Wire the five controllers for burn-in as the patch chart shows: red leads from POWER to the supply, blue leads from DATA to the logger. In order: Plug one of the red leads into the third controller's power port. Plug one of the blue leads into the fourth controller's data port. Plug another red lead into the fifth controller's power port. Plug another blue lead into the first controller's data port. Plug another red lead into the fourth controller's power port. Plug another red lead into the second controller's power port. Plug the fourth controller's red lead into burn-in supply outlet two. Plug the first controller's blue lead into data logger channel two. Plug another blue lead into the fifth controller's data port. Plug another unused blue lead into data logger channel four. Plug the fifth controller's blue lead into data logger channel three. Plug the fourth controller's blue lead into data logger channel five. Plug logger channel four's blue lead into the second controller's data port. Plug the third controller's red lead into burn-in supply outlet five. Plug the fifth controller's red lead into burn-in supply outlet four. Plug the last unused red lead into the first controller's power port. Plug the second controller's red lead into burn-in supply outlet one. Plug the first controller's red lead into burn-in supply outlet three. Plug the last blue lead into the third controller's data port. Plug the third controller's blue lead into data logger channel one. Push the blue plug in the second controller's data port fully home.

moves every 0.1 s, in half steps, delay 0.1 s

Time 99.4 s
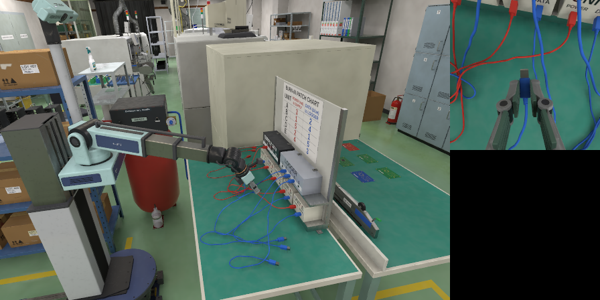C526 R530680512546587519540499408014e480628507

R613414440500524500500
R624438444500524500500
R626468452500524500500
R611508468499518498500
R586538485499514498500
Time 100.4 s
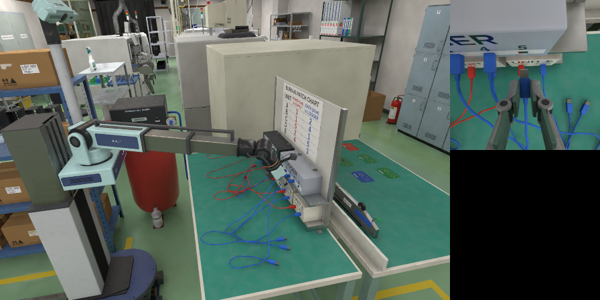C526 R563670499549587509519499402014e511620500

hold
R514496502500498500500
R527494505500496500500
R537494507
R537496508
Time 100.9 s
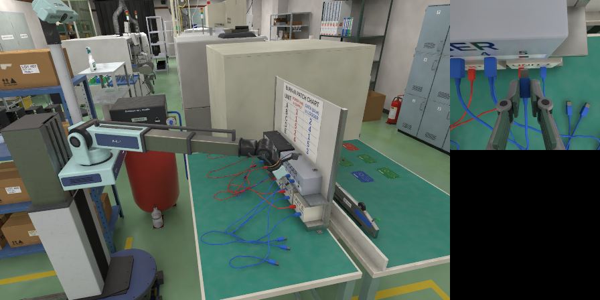C526 R565670500549587509520499402014e512620500

R535498507
R532498507
hold
hold
hold
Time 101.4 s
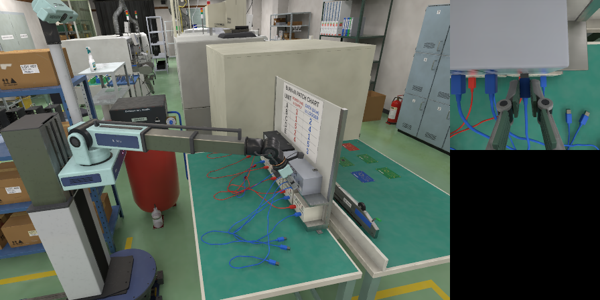C526 R571669501549587509520499402014e518619501

hold
R517502503
R525502506
R525502506
hold
R505502502
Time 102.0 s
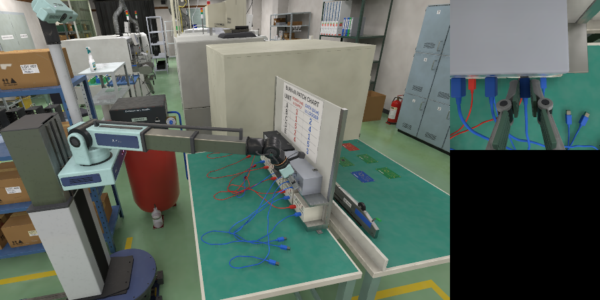C526 R572669501548587509520499402014e521619501

R498502501
R496502500
hold
hold
R496500502501498502510
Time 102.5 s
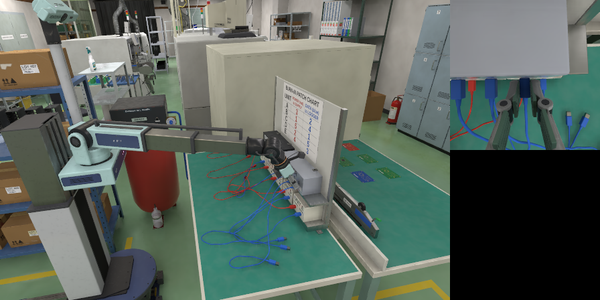C526 R572669501549587509520499402014e520619501

hold
hold
hold
R499500498500500500500
hold
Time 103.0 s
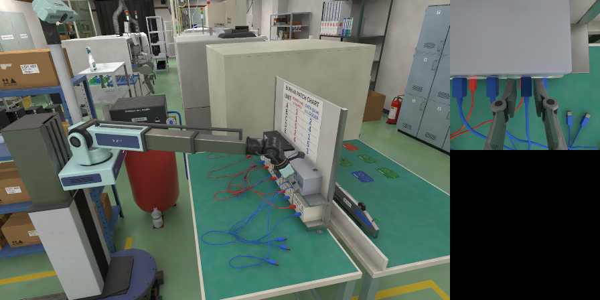C526 R571669501549587510521499402024e519619501

R491488495500502500500
R472462489
R448452467500508500500
R425462438500518500500
R412492411500528500500
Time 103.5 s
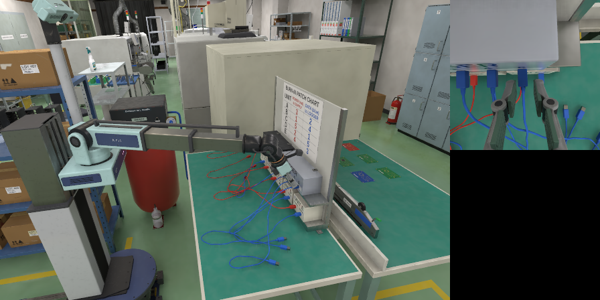C526 R567664498549587508518499402024e516616500

R413526395500532500500
R418548387500534500500
R422564387502534499500
R425570383500534500500
R425572383500534500500
